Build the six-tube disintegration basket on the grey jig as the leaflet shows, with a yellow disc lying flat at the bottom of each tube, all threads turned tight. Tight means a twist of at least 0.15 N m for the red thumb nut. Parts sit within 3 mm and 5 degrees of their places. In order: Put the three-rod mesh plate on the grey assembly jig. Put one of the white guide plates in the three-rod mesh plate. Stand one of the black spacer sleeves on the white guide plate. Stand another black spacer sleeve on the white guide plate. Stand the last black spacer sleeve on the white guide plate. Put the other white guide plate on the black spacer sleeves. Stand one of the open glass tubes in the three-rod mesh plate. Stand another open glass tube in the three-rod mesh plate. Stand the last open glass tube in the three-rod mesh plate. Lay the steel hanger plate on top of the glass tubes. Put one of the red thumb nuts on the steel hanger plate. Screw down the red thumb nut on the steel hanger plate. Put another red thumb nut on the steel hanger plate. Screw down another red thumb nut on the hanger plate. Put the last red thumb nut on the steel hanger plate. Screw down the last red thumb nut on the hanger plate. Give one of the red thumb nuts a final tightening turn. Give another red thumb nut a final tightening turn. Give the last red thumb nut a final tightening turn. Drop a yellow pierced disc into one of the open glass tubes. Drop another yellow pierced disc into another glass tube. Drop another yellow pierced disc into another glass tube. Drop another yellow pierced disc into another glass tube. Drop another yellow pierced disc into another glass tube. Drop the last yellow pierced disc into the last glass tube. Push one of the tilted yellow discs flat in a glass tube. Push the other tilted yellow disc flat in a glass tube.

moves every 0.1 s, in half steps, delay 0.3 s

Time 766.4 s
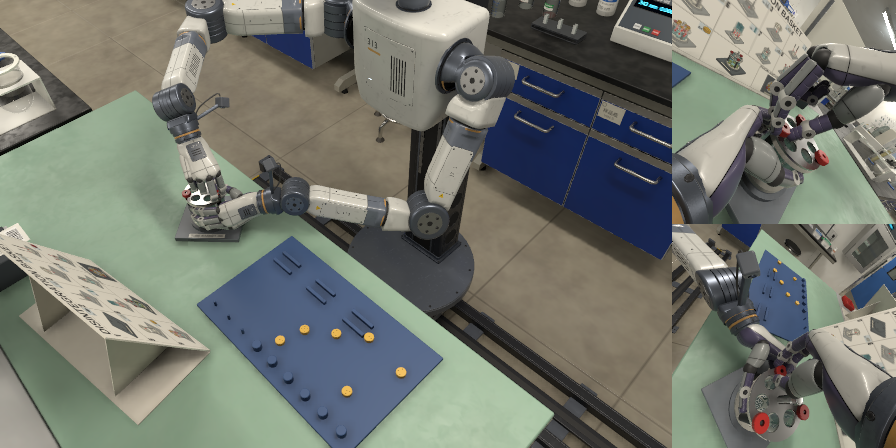C548 R415723480500600500546500411008t516534624i525558626m504556624r490540559l479539554e408668581 L407735486420519557558500581077t515499625i521407625m504406626r487406622l473411609e540747477

R502498500502518500500e500484504
R502498500500524500500
R502498500500526500500m499486493r499501499l500501499
R500498500500526500500
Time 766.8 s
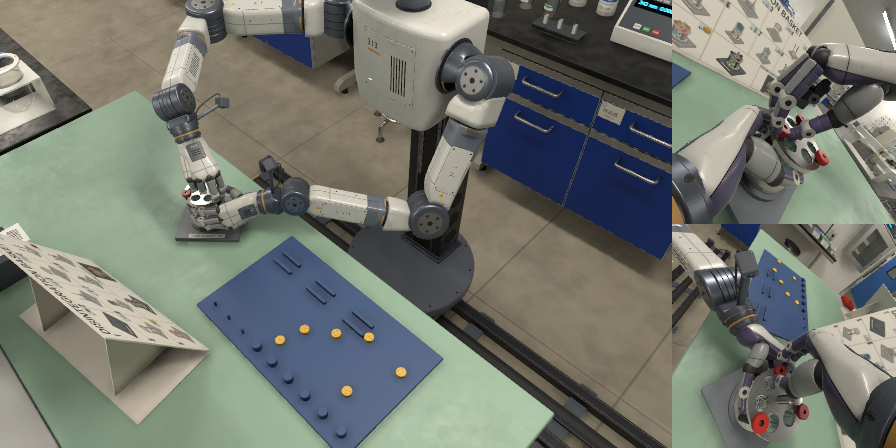C548 R415723480500600501543501410008t515534624i525558626m506557625r490541557l479540552e408666581 L407734486420519557558500581077t515499625i521407625m504406626r487406622l473411609e540746477

R500498500500526500500
R500498500500526500500t506533484r500501500e502478508
R500498500500526500500t506526489i496486494m499488494l500501500
R500498500500526500500t507524491i496488495m499489495
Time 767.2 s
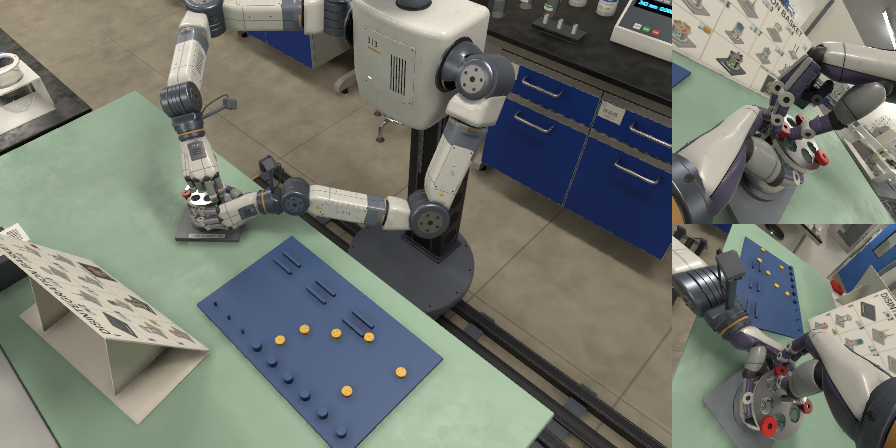C548 R415723480500600501529501404008t513534624i525557625m506558625r490542556l478541551e408664583 L407735486420519557558500581077t515499625i521407625m504406626r487406622l473411609e540747477

R500498500500526500500t508524491
R500498500500526502500m499488494
R500498500500526502500t509527489i496486494m499486493
R500498500500526500500t510530487i496484493m500485492
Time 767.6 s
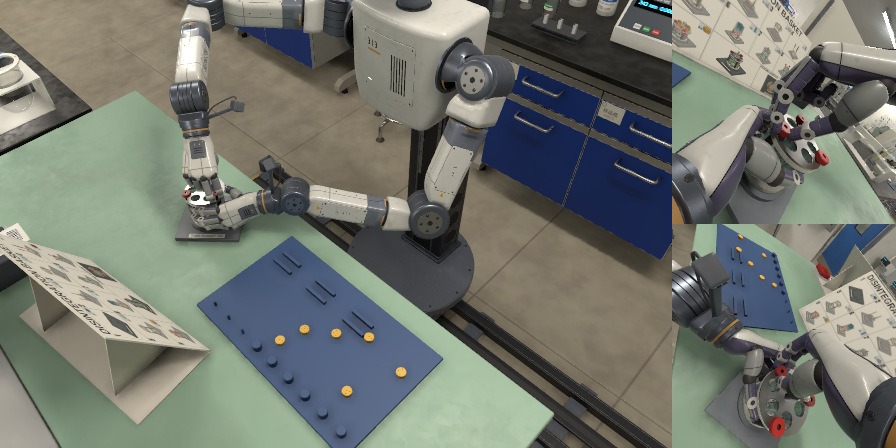C548 R416723480501600500512500401008t511535624i525556625m506559625r490543556l478542551e408661584 L407735486420519557558500581077t516499625i521407625m504406626r487406622l473411609e540747477

R500498500500526500500t511533484i496483492m500484491e504480496 Lt500481500
R500498502500526500500
R500498500500524500500
R500498500500520500500t512533484
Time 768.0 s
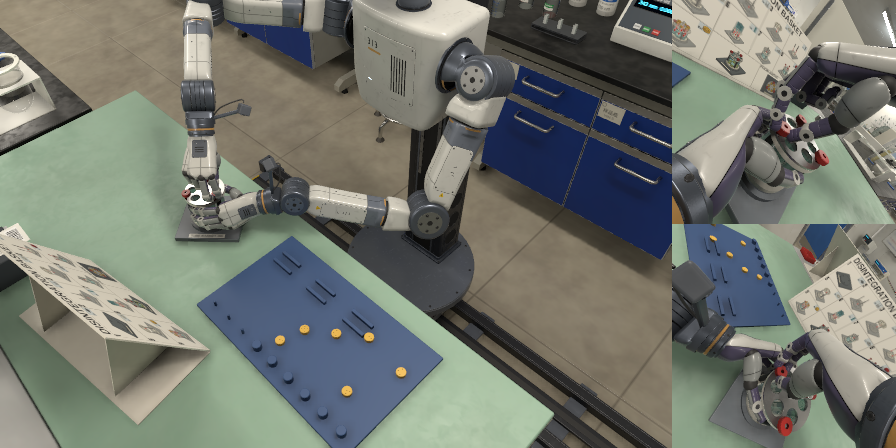C548 R416723480500600500494500400008t511534624i524556625m506559625r490543556l478542551e409658585 L407735486420519557558500581077t516499625i521407625m504406626r487406622l473411609e540747477

R500498500500514500500
R500498500500510500500
R500498500500508500500
R500498502502510500500t513533484i496482492
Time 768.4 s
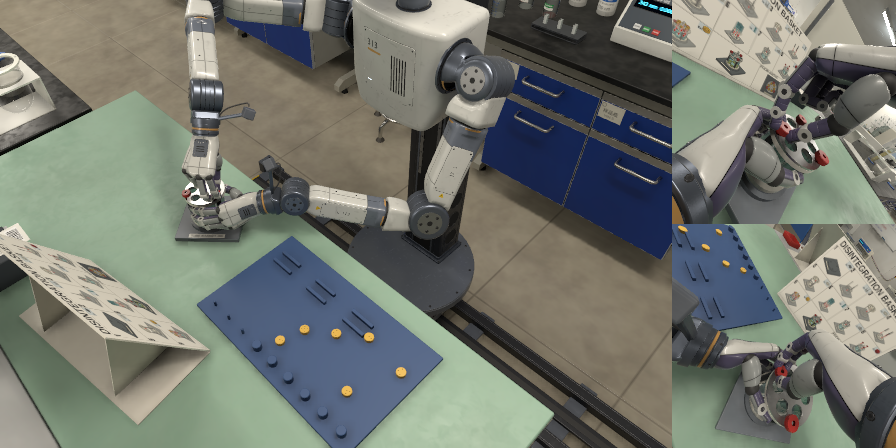C548 R416723480500600500479500402008t511535624i524556625m507559625r490543556l478542551e409655584 L407735486420519557558500581077t515499625i521407625m504406626r487406622l473411609e540747477

R500498502502510500500
R500498500500510502500
R500498500500508502500 Li499510501
R500498500500508500500t514533484m498483491
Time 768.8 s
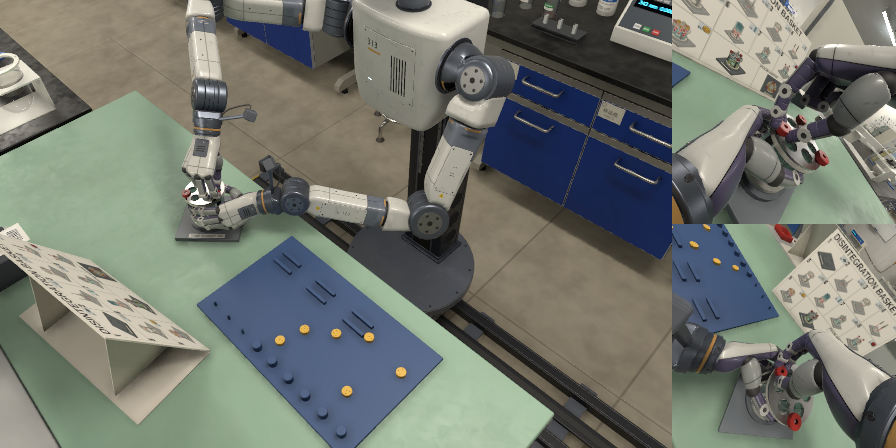C548 R416723480501600500473500404008t511535624i524556625m507560625r490543556l478542551e409655584 L407735486420519557558500581077t515499625i521407625m504406626r487406622l473411609e540747477

R500498500500508500500
R500498500500510500500 Li500511501
R500498500500510500500m502486493
hold
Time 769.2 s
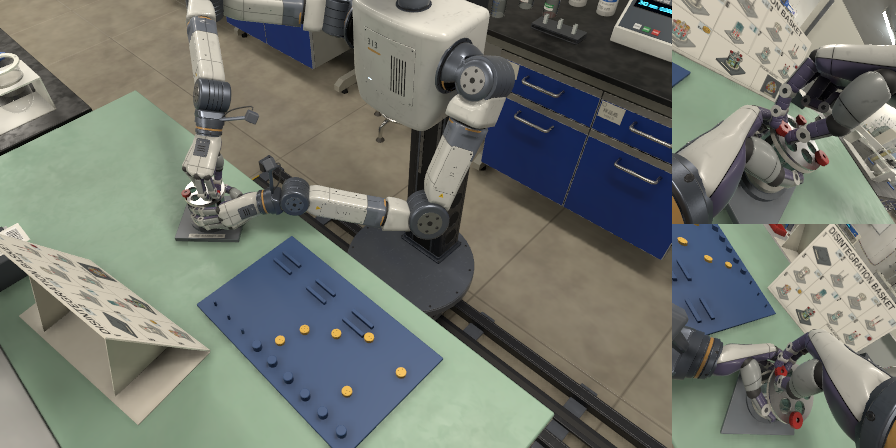C548 R416723480500600500468500405008t512535624i524557625m505559625r490543556l478542551e409655583 L407735486420519557558500581077t515499625i521407625m504406626r487406622l473411609e540747477

hold
Rt508533484i496480490
hold
Li499511501
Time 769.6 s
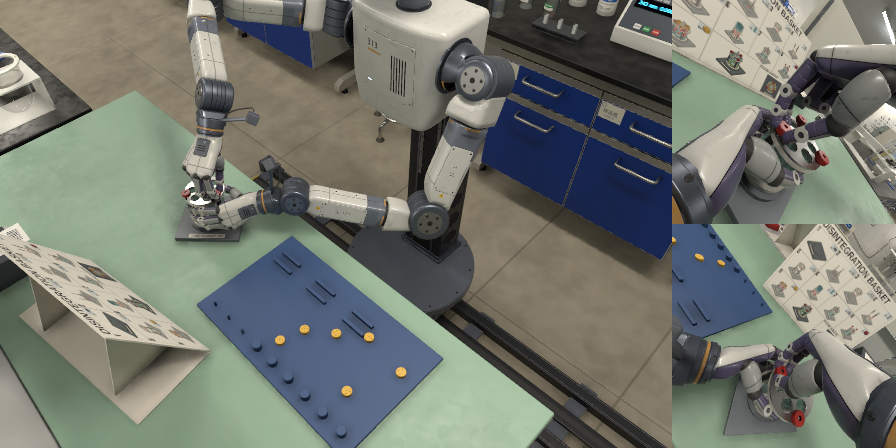C548 R416723480500600500462500407007t516535624i523557626m504557624r490543556l478542551e409655583 L407735486420519557558500581077t515499625i521407626m504406626r487406622l473411609e540747477

Ri500480492
hold
Rt504522491i499487495m501491496
R502498500t500505499i496497499m500498500 Lt500481500
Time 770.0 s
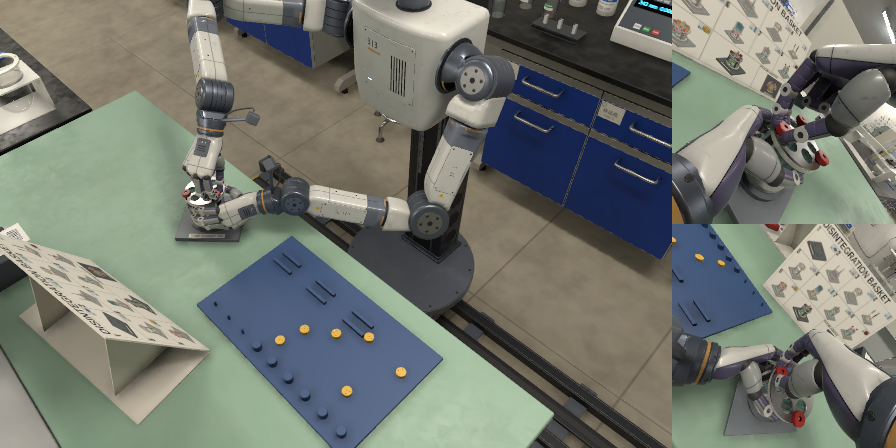C548 R416723480500600500463500407008t516534624i520559626m504557624r490543556l478542551e409655583 L407735486420519557558500581077t515499625i521407626m504406626r487406622l473411609e540747477

Rt499498500i495502500m499502500
Rt499496500i497504500m499504500
Rt500493499i498506499m500507499r500500501l500499501
Rt499491500i500508499m501510500r500497503l501498503
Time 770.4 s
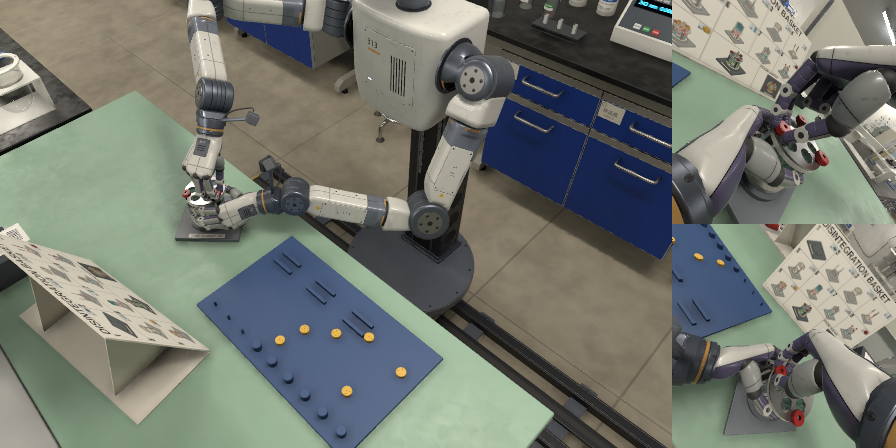C548 R416723480500600500462500407009t517534624i523559626m504557625r490543556l478542551e409655583 L407735486420519557558500581077t515499625i521407626m504406626r487406622l473411609e540747477

Rt499495500i502507499m502507500r500498506l501498505
Ri503503500m502503501r500499504l501499503
Ri503499500m502500501r500500503
Rt500501500r500500502l500500502
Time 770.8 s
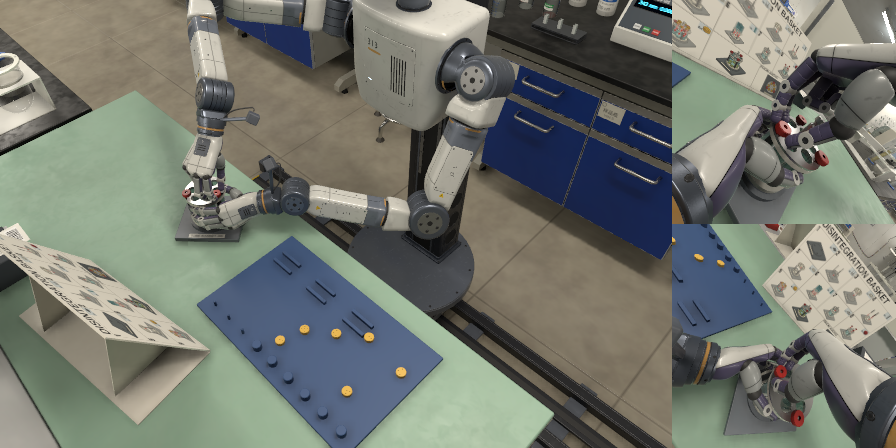C548 R416723480500600500462500407023t516527624i520566625m503565624r490542557l478541552e409655583 L407735486420519557558500581077t515499625i521407626m504406626r487406622l473411609e540747477

Rr500500502
Rr500500502
Rr500500502l500500502
Rr500500502
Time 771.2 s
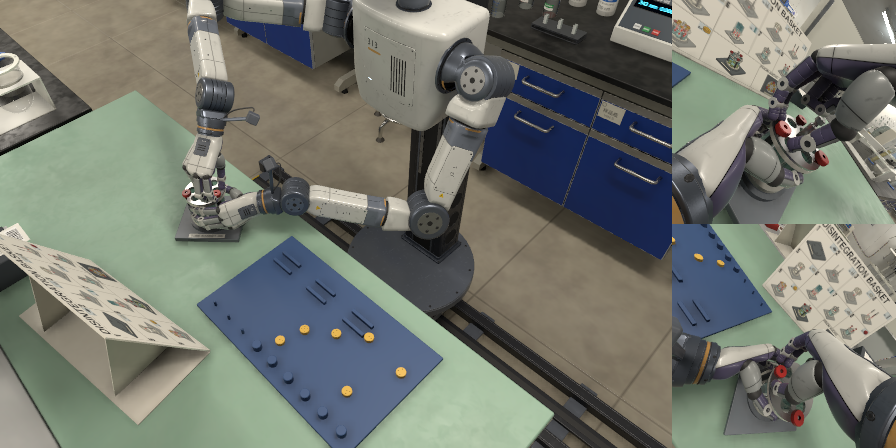C548 R416723480500600500462500407027t515525624i524568625m506568626r490541563l478540556e409655583 L407735486420519557558500581077t515499625i521407626m504406626r487406622l473411609e540747477

Rr500500502
hold
Rl501499501
hold
hold
Lt501481500
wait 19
R500488500500496500500
R500478500500488500500
R500476500500472500500e502488510
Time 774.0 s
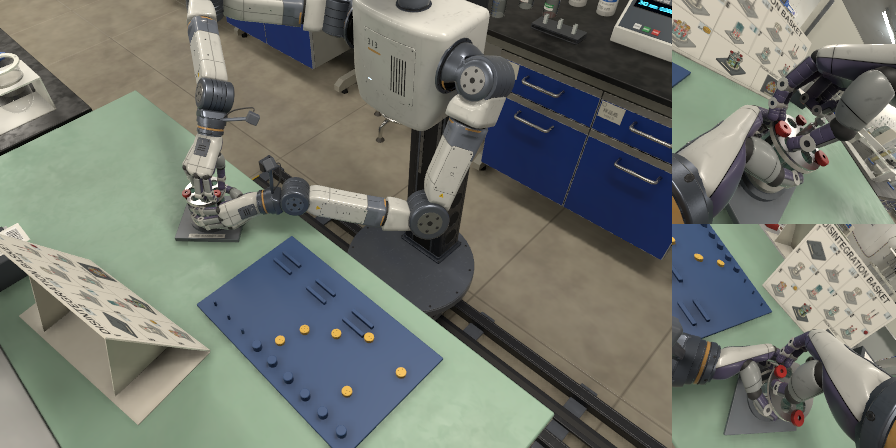C548 R416723480500600500462500407027t515526624i524568625m506568626r490541566l479539560e409655583 L407735486420519557558500581077t515499625i521407626m504406626r487406622l473411609e540747477

R500486500500456500500
R498492500500444500500
R498494500500440500500
R498492500500438500500
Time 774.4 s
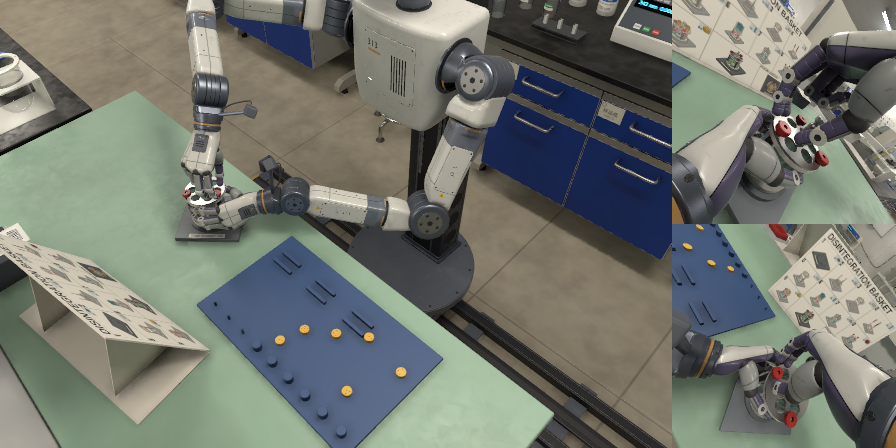C548 R416720480500600500478500402027t515526624i524568625m506568626r490541566l479539560e410653584 L407735486420519557558500581077t515499625i521407626m504406626r487406622l473411609e540747477

R500494500500438500500
R500494498500442500500
R500498498500448500500
R500502500500462502500
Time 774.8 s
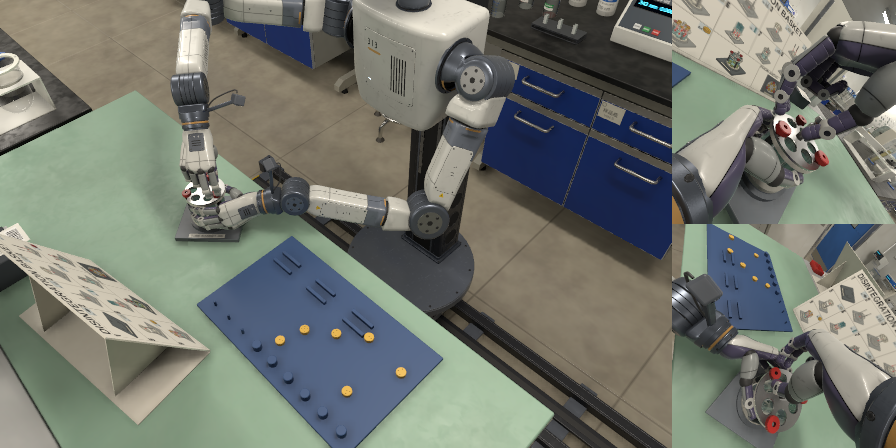C548 R416718480500600500514500401027t515526624i524568625m506568626r490541566l479539560e409657585 L407735486420519557558500581077t515499625i521407626m504406626r487406622l473411609e540747477

R500508500500476500500e500510488
R500506500500488500500
hold
hold
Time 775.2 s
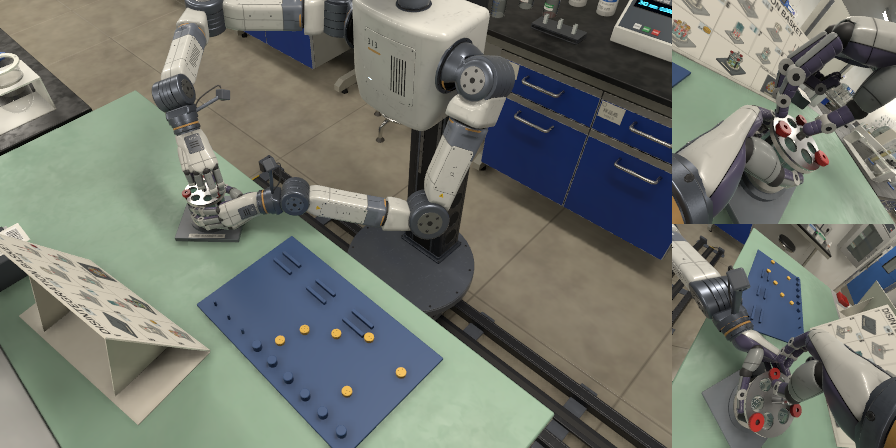C548 R415718480500600500545500410027t515526624i524568625m506568626r490541566l479539560e408664581 L407735486420519557558500581077t515499625i521407626m504406626r487406622l473411609e540747477

hold
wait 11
R500510500 Lt502481500
R500520500498500500500
R500524498
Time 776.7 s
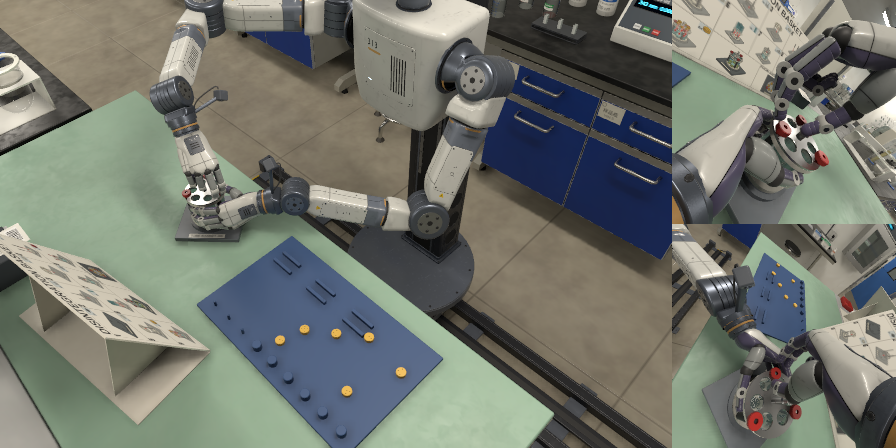C548 R415719480500600500546500411027t515526624i524568625m506568626r490541566l479539560e408664581 L407735486420519557558500581077t515499625i521407626m504406626r487406622l473411609e540747477

R500520498
hold
R502506500 Lt501481500
hold
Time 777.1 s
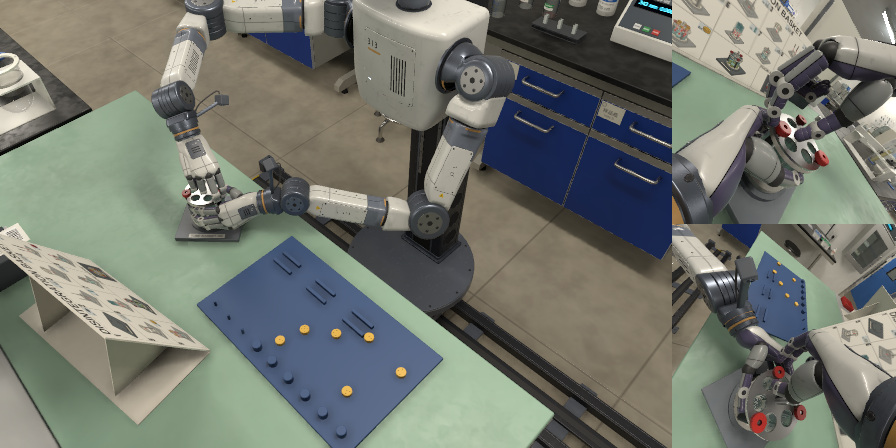C548 R415723480500600500546500411027t515526624i524568625m506568626r490541566l479539560e408666581 L407735486420519557558500581077t515499625i521407626m504406626r487406622l473411609e540747477

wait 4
Rt500504500i500496500m500494500
hold
Rt500504500i500496500m500494499
Rt500504500i500496500m500494499
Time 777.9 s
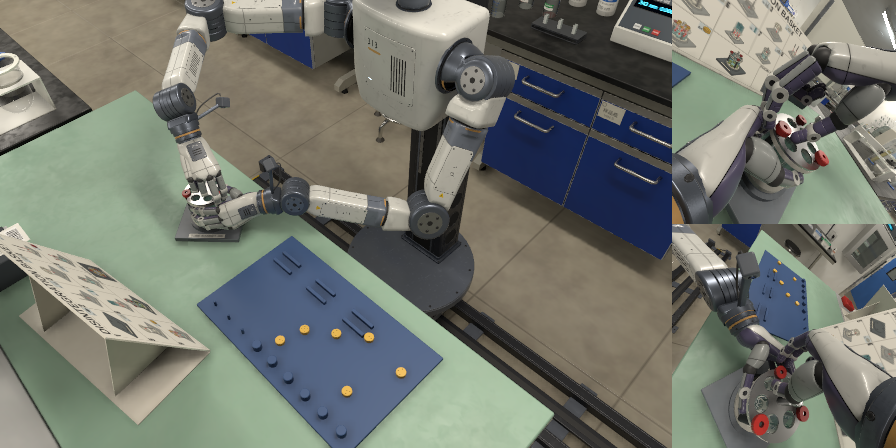C548 R416723480500600500546500411027t515526624i524568625m506568626r490541566l479539560e408666581 L407735486420519557558500581077t515499625i521407626m504406626r487406622l473411609e540747477

Ri500496500m500495500
Rt499501500i500496500m500501500
Rt499499500i500495500m500501500
Ri500495500
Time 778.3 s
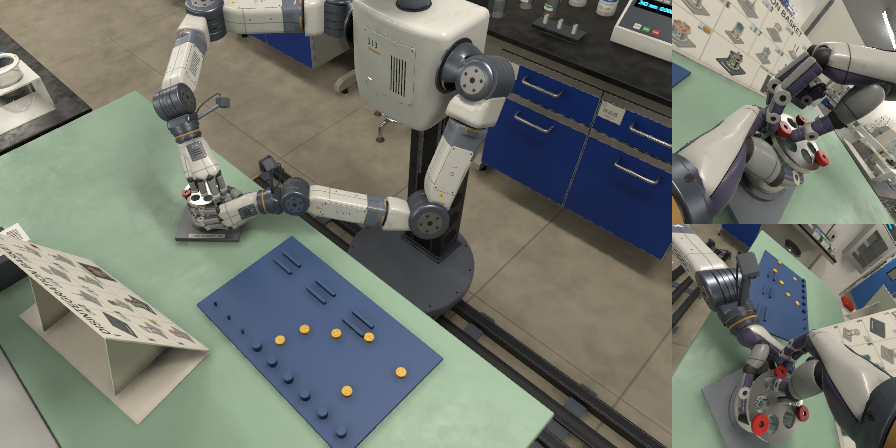C548 R416723480500600500546500411016t516530624i524563625m506561625r490541566l479539560e408666581 L407735486420519557558500581077t515499625i521407626m504406626r487406622l473411609e540747477

Rt500502500i500499500m500499500
Rt501512497i499496498m500495498r500500498l500500499
Rt501517495i498493497m500492497r500500497l501500497
Rt501516495m500493497
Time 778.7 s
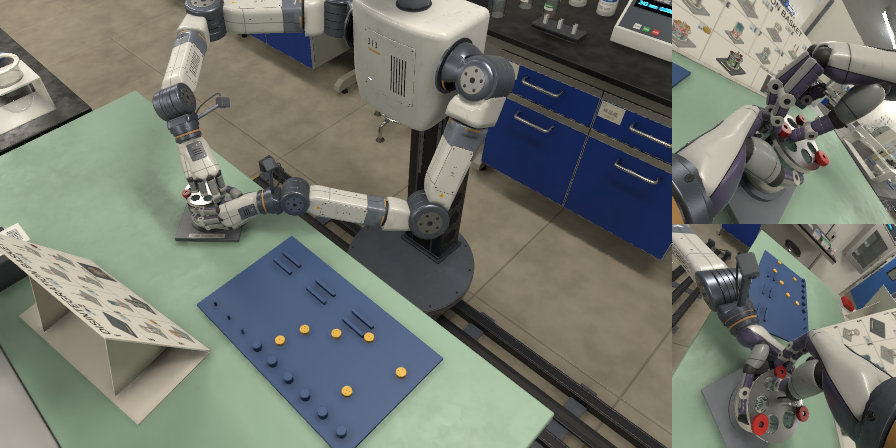C548 R416723480500600500546500411015t515530625i524558626m506561626r490541566l479539560e408666581 L407735486420519557558500581077t515499625i521407626m504406626r487406622l473411609e540747477

Rt501518494i498491497m499491496r500500497l501500497
Rt502521492i498489496m499490495r500500497
Rt502522492l500500498
Rt502523491i498488495m500489495r500500497l500500498
Rl500500498
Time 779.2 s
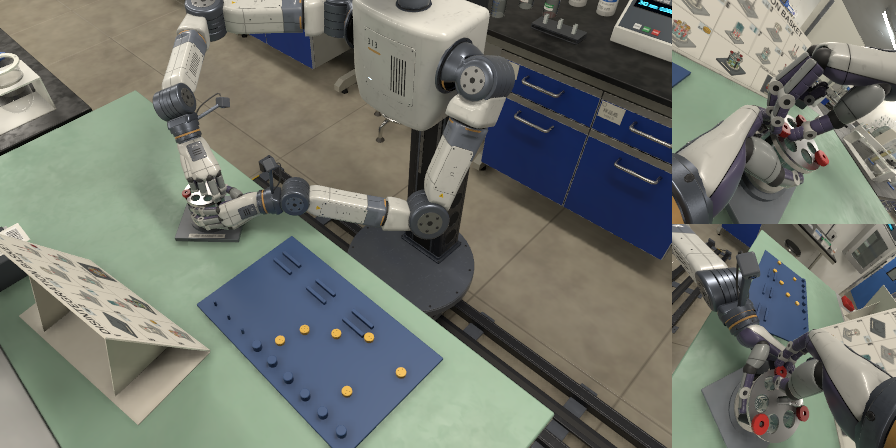C548 R416723480500600500546500411011t515533624i524558625m506560625r490540563l479539556e408666581 L407735486420519557558500581077t515499625i521407626m504406626r487406622l473411609e540747477

Rr500501497l500501498
Rt501524490l500501498
Rt502527489i496487495m499488495r500501498
Rt502530487i496485494m499486493l500501499
R500498500500508500500t503531486i496484493m500485493r499501499
R498498500500518500500t502526489i497487494m500489494r499501499l500501499
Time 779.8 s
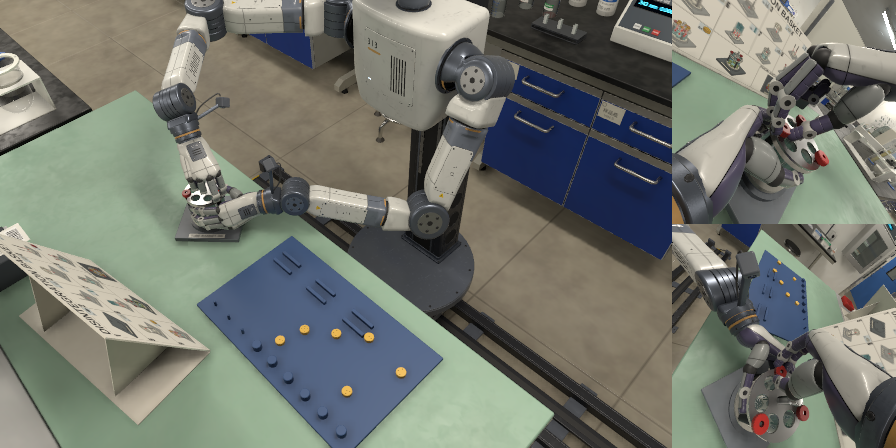C548 R415723480500600500546500411009t516533624i525557625m506559625r490541558l479540552e408666581 L407735486420519557558500581077t515499625i521407626m504406626r487406622l473411609e540747477

R500498500500524500500t501522492i497489496m500491496l500501499
R500498500500524500500r500501499
R498498500500524500500i498489496e502476508
R498500500500526500500m500489495
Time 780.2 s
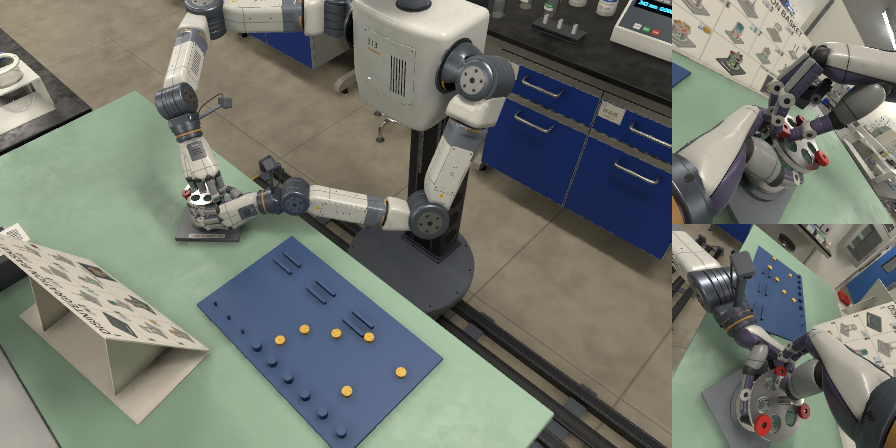C548 R416723480500600500539500408009t515533624i524557625m506559625r490542556l478541551e408666582 L407735486420519557558500581077t515499625i521407626m504406626r487406622l473411609e540747477

R498498500500526500500t504524490i498488495m499488494
R500500500500526500500
R500500500500526502500t506524491 Lt500481500
R500498502500526502500t507527489i497488495m500486493
